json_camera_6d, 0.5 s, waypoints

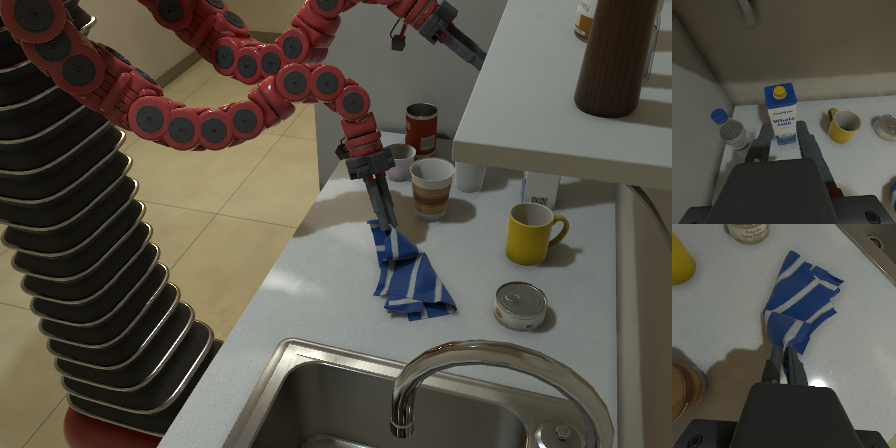R 99 -2 1223, 30 95 14, -86 33 -39, 7. L 283 -310 1235, 80 59 13, -30 57 -77, 30. Camera 1703, -4 -81 -59
{"right": {"position": [0.099, -0.002, 1.223], "rotation": [0.413, 0.005, -0.911, -0.862, 0.326, -0.389], "gripper": 0.007}, "left": {"position": [0.283, -0.310, 1.235], "rotation": [0.524, -0.574, -0.630, -0.298, 0.569, -0.766], "gripper": 0.030}}

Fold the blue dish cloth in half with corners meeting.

{"right": {"position": [0.100, 0.032, 1.248], "rotation": [0.325, 0.037, -0.945, -0.916, 0.260, -0.305], "gripper": 0.007}, "left": {"position": [0.285, -0.327, 1.253], "rotation": [0.531, -0.583, -0.615, -0.270, 0.572, -0.775], "gripper": 0.030}}
